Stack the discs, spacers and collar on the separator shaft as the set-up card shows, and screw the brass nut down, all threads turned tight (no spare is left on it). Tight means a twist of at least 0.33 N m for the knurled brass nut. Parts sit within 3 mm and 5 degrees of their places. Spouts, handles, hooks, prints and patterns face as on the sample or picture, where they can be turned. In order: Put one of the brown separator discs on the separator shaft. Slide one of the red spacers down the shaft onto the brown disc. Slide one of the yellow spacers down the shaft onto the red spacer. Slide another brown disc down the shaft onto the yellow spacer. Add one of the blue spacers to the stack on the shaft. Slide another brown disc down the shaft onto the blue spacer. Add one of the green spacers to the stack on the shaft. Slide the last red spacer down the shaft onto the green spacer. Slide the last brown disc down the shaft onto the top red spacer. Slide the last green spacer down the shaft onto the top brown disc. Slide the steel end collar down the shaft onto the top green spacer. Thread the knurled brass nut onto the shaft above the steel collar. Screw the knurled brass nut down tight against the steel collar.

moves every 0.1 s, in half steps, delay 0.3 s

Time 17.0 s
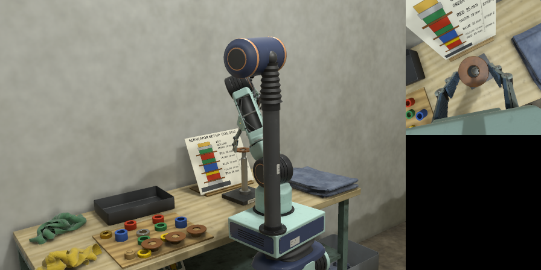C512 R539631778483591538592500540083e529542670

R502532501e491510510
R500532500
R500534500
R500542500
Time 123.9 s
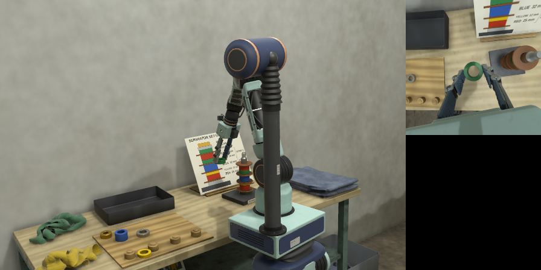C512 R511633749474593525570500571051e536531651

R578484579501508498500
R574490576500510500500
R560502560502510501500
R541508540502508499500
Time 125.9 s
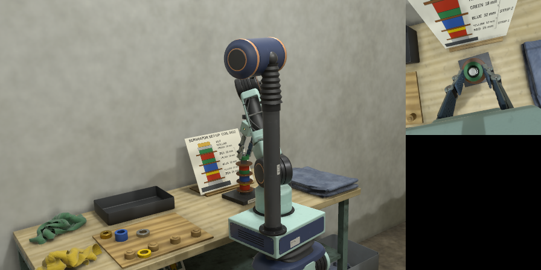C512 R540641779477593529578500562051e538545678

hold
R500502500498500499514
hold
hold
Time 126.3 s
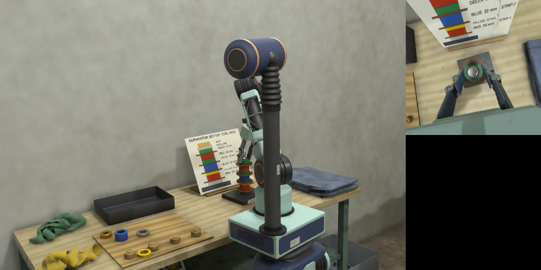C512 R540645779477593529578500562051e538547679

hold
hold
hold
R501496498
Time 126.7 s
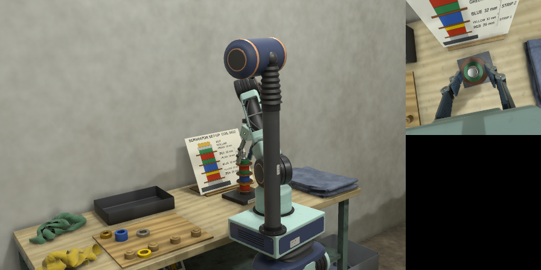C512 R540645779477593529578500562065e538547679

R506478487500498500500
R510460470500496500503
R506462439500496500500
R491480412500494500500
R461500406500492500500
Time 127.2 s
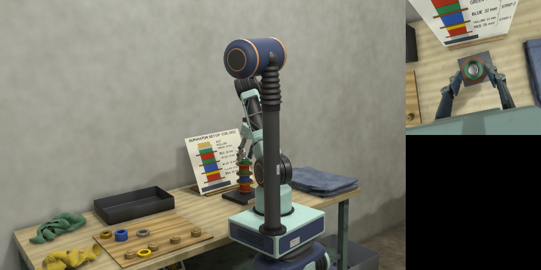C512 R541642777477593528578500563065e538546678

R436514414498492499500
R423524425498494499500
R418526430498494499500
R415526433498492499500
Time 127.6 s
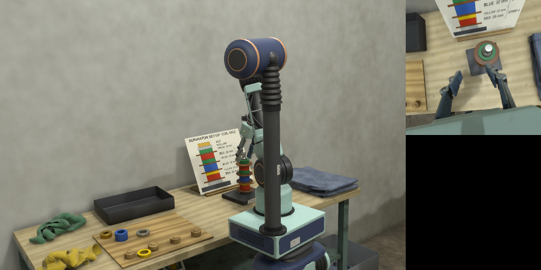C512 R536639759476593528575499567068e540536663

R412526434498492501500
R412528434499494502500
R412528434500494500500
R412528434500494500500
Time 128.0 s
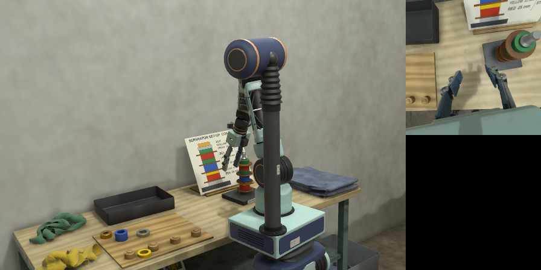C512 R518644743475593526571499570068e538531652

R412528436499492502500e476498481
R414530437499492502500e473500484
R414530437498494499500
R414530437498494499500
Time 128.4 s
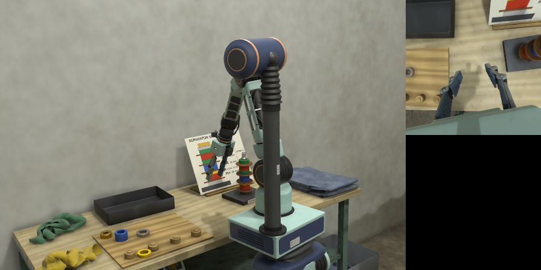C512 R499650728473593526568499573068e536529646

R414530437499494502500
R412532436499494502500
R413530439500492500500
R413530439500492500500
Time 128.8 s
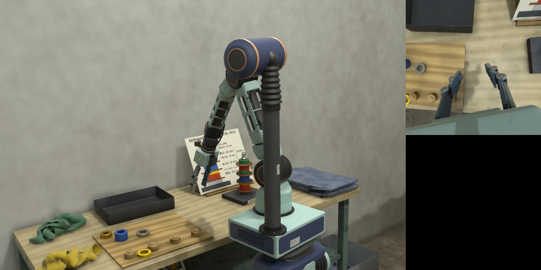C512 R480657714472593524564500577068e530530643

R413532439499494502500
R413532441499494502500
R411532440499492502500
R411534438502492501500
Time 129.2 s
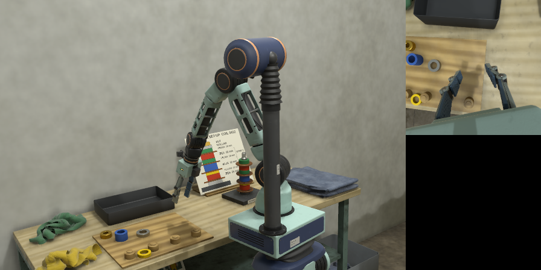C512 R461664700471593522561500580068e520533640

R411534438502494501500
R414536443499494502500
R419538447499494502500
R436536460499494502500
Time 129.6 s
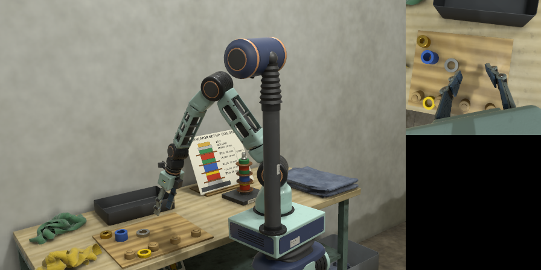C512 R442672687470593521556499583068e507538636

R455532473499494502500
R480518490
hold
hold
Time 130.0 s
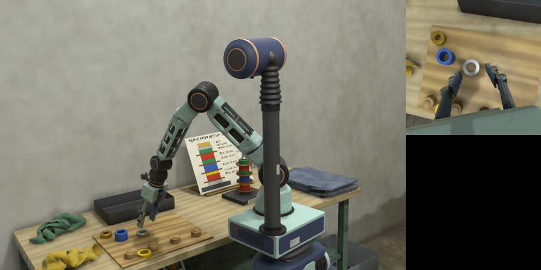C512 R426680676469593520553500585068e494546630

hold
R498514501
R495528503
R493534504
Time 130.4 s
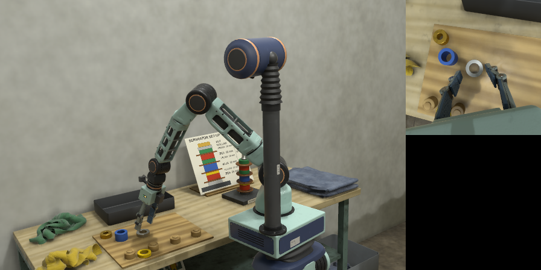C512 R425681675468593519552500585068e493548630

R495532505
R497522503
R498512501
R498506499
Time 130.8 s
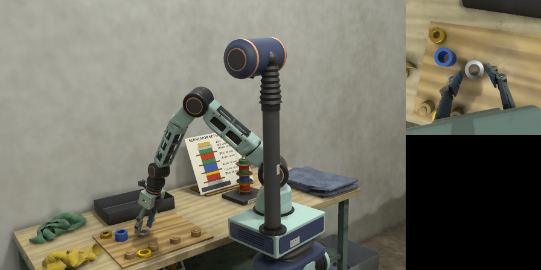C512 R424687676468593519552500585068e490551633

R500502500
hold
R500500500500500500478
R500500500
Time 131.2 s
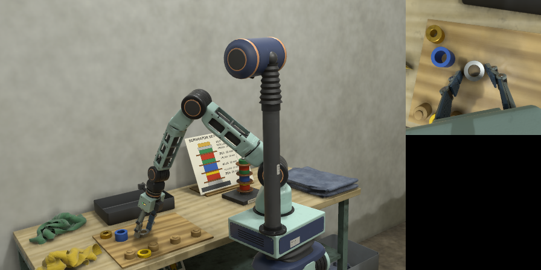C512 R423690676468593519552500585068e488553635

hold
hold
hold
hold
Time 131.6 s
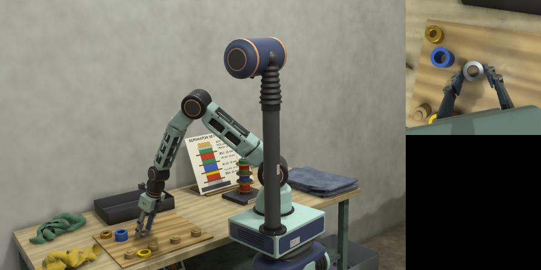C512 R424690676468593519552500585057e488553635

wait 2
R500482500
R503460503e515480475
R518440517500502500500e530468475
R537430531500504500500e545458487
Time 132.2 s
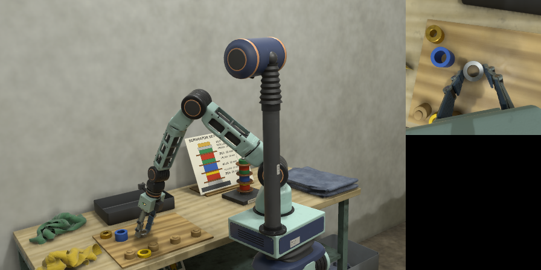C512 R424690676468593519552500585056e488553635

R556432546500506500500e555454505
R566438555500508500500e556458515
R572448561501506498500
R574454564501506498500
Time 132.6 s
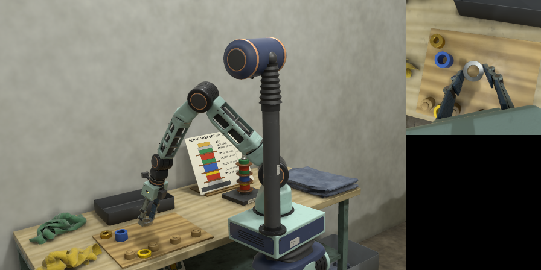C512 R429677681468593520554500584056e494547631

R574456564500506500500
R576456564500506500500
R576458564500506500500
R574460562501508498500
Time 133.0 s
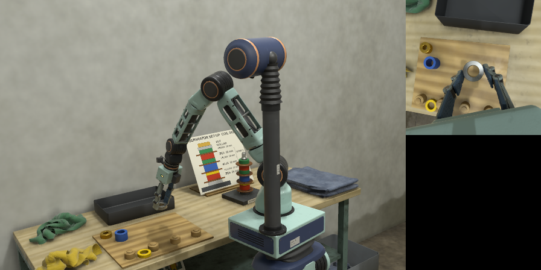C512 R444665695470593521558500582056e507538635

R576460564501508498500
R576460564500506500500
R577460567502506501500
R577462567502506501500
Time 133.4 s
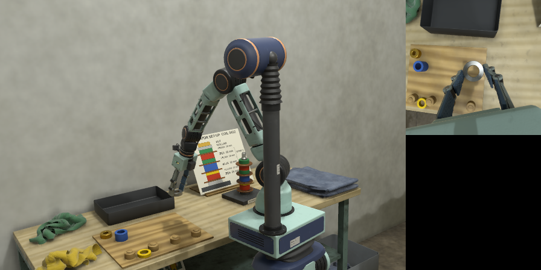C512 R461656709471593523562500579056e518533639

R576464564500506500500e520498510
R578466565501506498500e515500512
R576466564501506498500e516500517
R577464567500508500500e515502521
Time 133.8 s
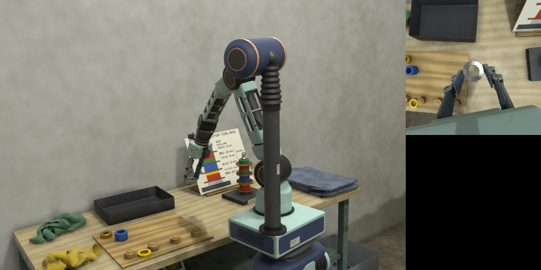C512 R477648723471593524565500576056e527531642

R577464567500508500500
R577466567502506499500
R578468565502506499500
R578468565500506500500
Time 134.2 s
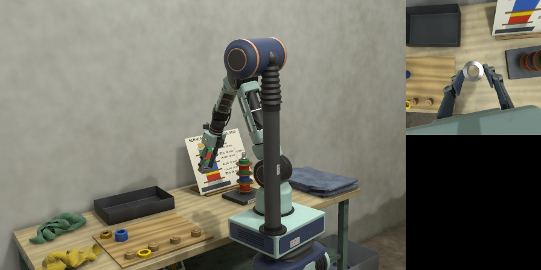C512 R494640738473593525569501573056e530531646

R579468567500506500500
R579472567502508501500
R579474567502508501500
R581478568500508500500
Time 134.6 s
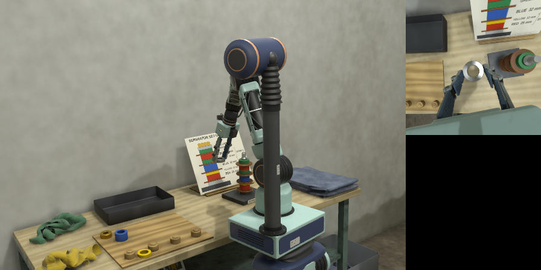C512 R511633753474593526572500570056e533533653

R578486569501508498500e505530557
R575494566502506499500e507532558
R558500553502506501500
R542508536502506501500
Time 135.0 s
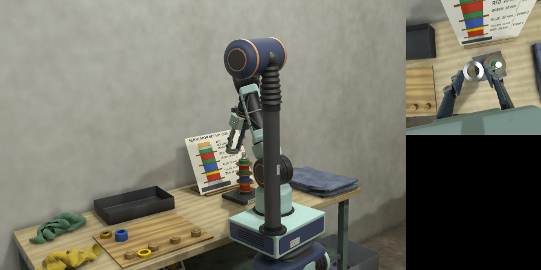C512 R528628768475593527575501566056e535537664

R519506515
R503500503
hold
hold
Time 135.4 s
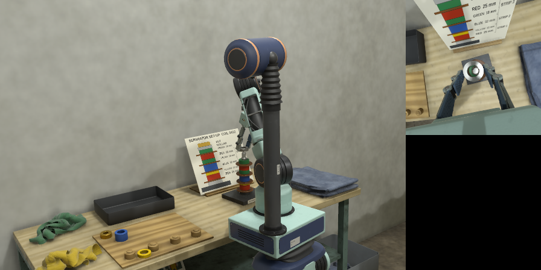C512 R540629778476593528578501563056e537543675

R500512500
R500524500
R500530500
R502530501
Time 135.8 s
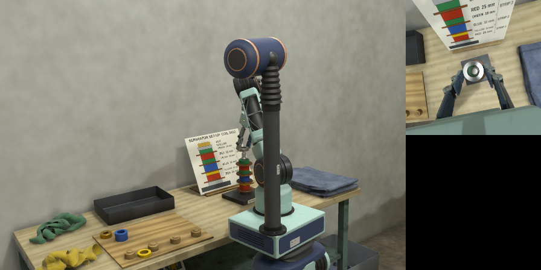C512 R540629778477593529578500563056e537543675

R502530499
R500528500
R498524499
R499518498
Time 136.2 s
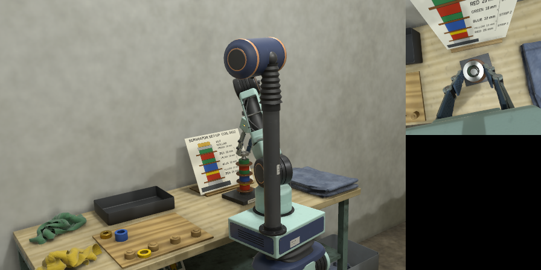C512 R540636779477593529578500563056e537545677

R498512499
hold
hold
R498502501498500499513
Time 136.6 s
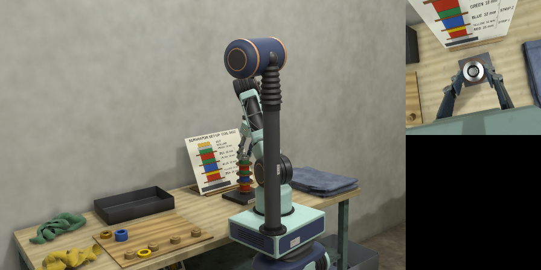C512 R540641778477593529578500562056e537546678

hold
hold
R500500500
hold
hold
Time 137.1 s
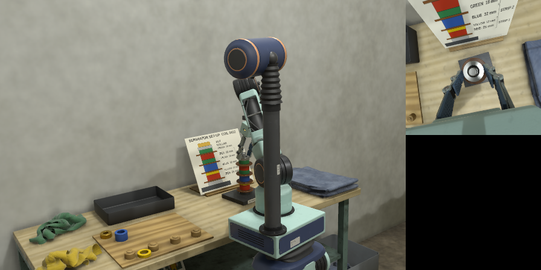C512 R540641779477593529578500562062e537546678

hold
hold
R501486496500498500500
R501462488498492499500
R488442474497486497500
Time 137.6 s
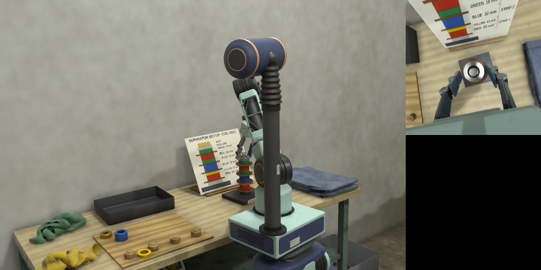C512 R540641779477593529578500562069e537546678

R468434456495478495500
R443446443495472495500
R424472436495472495500
R414498437495476495500
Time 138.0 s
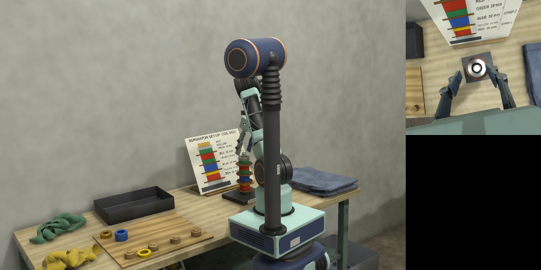C512 R538632774476594525573500568069e537544675

R409512440495478496500e473486463
R408520442495480496500
R410526444497482497500
R410528444497482497500
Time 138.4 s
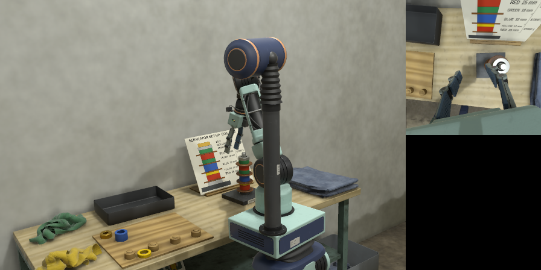C512 R522627760476595518558499581069e535537664

R411528447497484497500
R407530445497484497500
R409530446497484495500
R409530446497482497500
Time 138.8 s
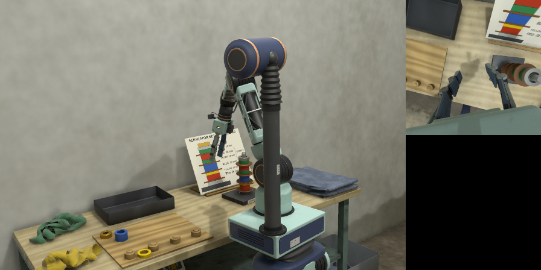C512 R502633748476596513546500589069e530535658

R411530447499482498500
R409532446499484498500
R409532446499484496500e458514488
R409532446499482496489e455516490
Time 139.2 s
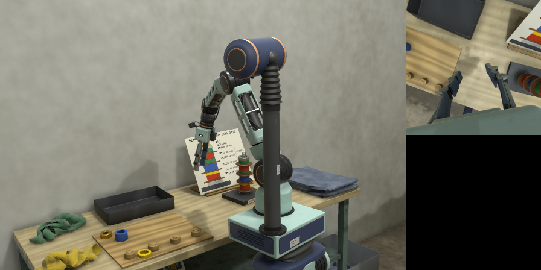C512 R482639736478597508535500594069e524536654

R409530446499482498500e457518492
R410532448499484498500
R409534448499484498500
R409532446499484498500
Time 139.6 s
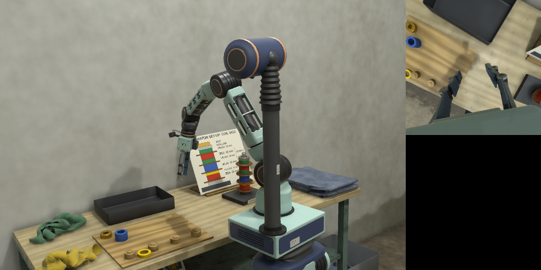C512 R462646723481598505522500597069e515538652

R409532446501484498500
R410534448501484496500
R410534448499482496500
R410534448499482498500
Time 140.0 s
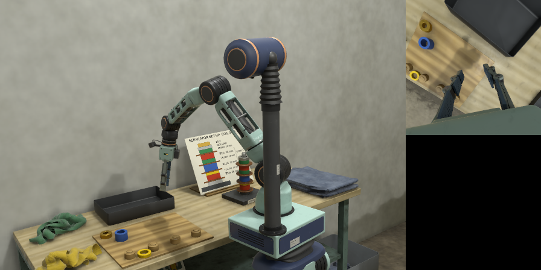C512 R443654711483599501510501599058e505544651

R411536447501484498500e444548487
R410536448501484498500e442552484
R410536448501484496500
R410536448501482496500
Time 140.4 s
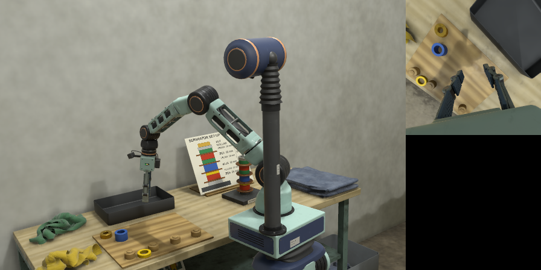C512 R423661700486599499497501600058e494552649

R410538448501482498500
R410540448501482498500
R414542451501482498500
R426542459501484498500
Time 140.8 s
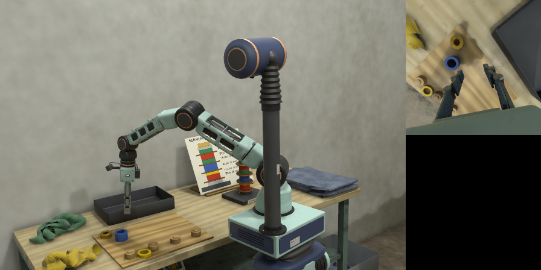C512 R403669688490600498484500599058e481565646

R446536471502484499500
R467526483502488501500
R487510494
hold
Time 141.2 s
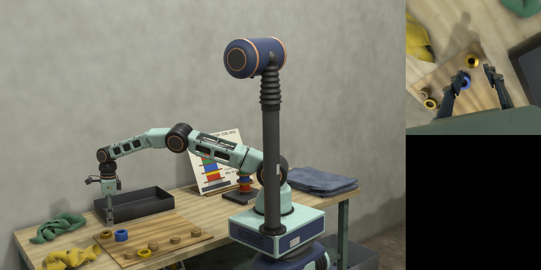C512 R387678678494600497472501596058e471586646

R499498502
hold
R500508500
R498522501
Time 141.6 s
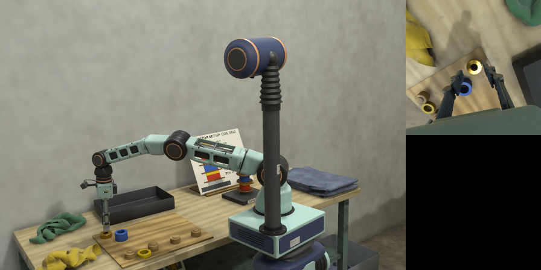C512 R384680676494600498468500595058e468593646

R498534501
R498536501
R498530501
R498522499
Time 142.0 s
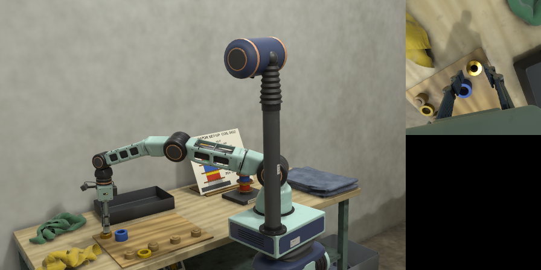C512 R384684676494600498468500595058e468594646

R498512499
hold
hold
R500500500500500500479
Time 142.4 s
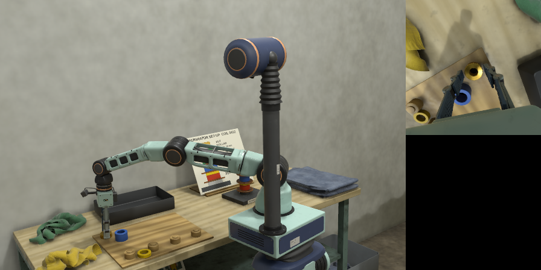C512 R383690676493600498468500595058e467599647

hold
hold
hold
hold
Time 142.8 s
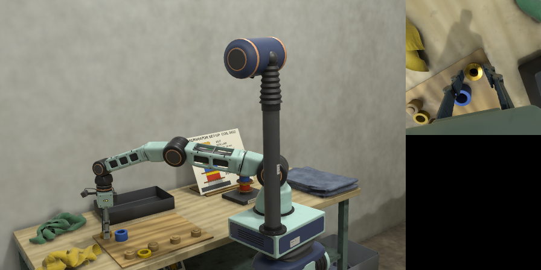C512 R383690676493600498468500595053e467599647

hold
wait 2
R502480501
R505460504
R521436516500498500500
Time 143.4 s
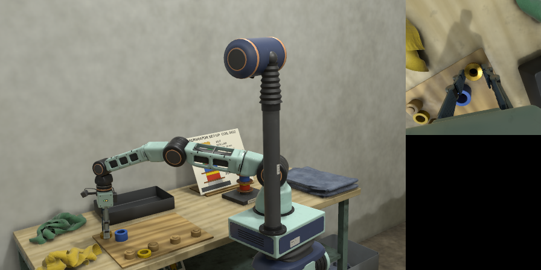C512 R383690676493600498468500595048e467599647

R541426532500496500500
R558426547500494500500
R572436555498494499500e539418511
R580446557498494499500
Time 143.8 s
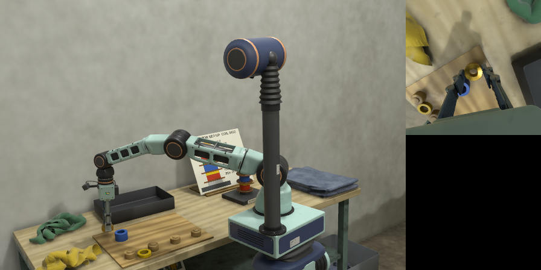C512 R386680679493600498467500594048e469592647

R582452558501496498500
R584456558501496498500
R588460557501494498500
R590462558501494498500
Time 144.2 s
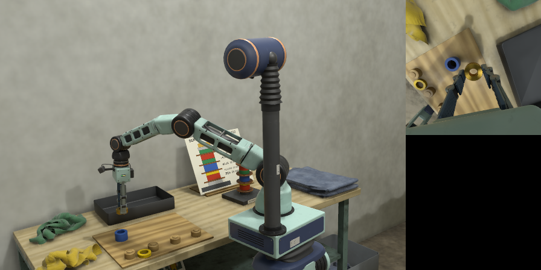C512 R402667691493600497463500593048e478573649

R589464555501496498500
R590466556499496498500
R590468556498494499500
R592470556500494500500
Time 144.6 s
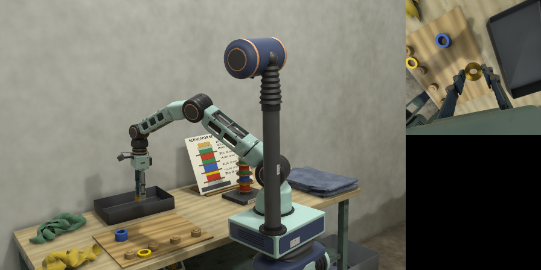C512 R421659704493600497459500591048e488560653

R592470556501494498500e541472511
R590470556
R589470555501496498500
R592470556500494500500
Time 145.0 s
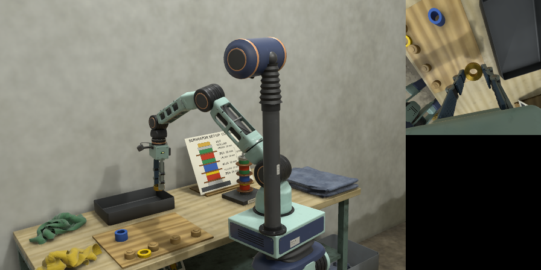C512 R441652716493600497456500590048e500551658

R590470556500494500500
R590472556501496498500
R590474556501496498500
R590472556500494500500
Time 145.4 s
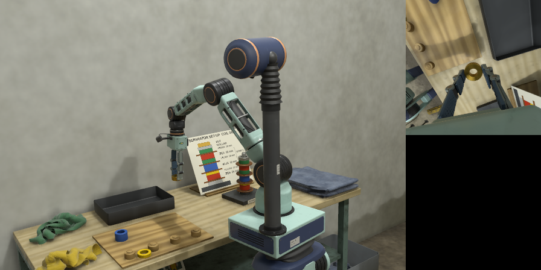C512 R461646729493600496452500588048e509547662

R590472556500494500500
R592472556500496500500e529504524
R592474556501496498500
R590474556501494498500
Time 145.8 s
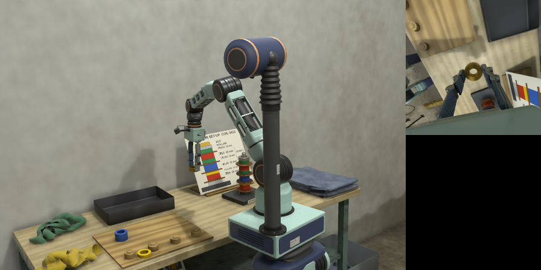C512 R480640742494600496448500586048e517545667

R592474558500494500500
R592478558500494500500
R592478558
R590480556500496500500
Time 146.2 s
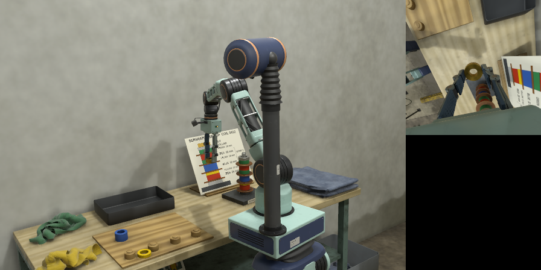C512 R500634754494600496445500584048e524546673

R592482556500494500500
R594488559501494498500
R589492555502494499500
R569498544502494501500
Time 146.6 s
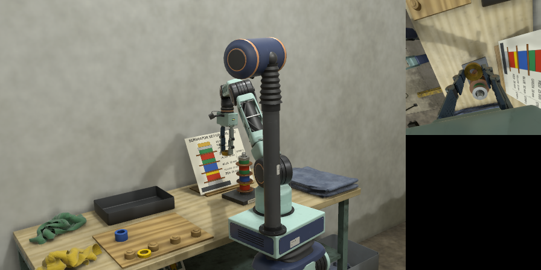C512 R520630767494600495442501581048e532551682

R548504530500496500500
R523504515
hold
hold
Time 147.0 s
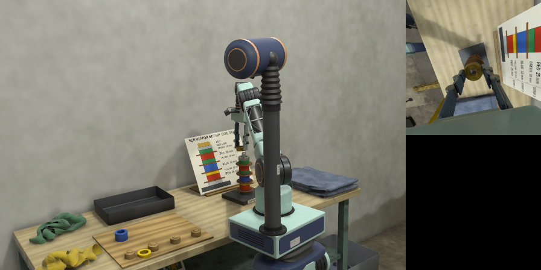C512 R537628778494600495438500579048e541560693

R500498500
hold
R500502500
R500506500
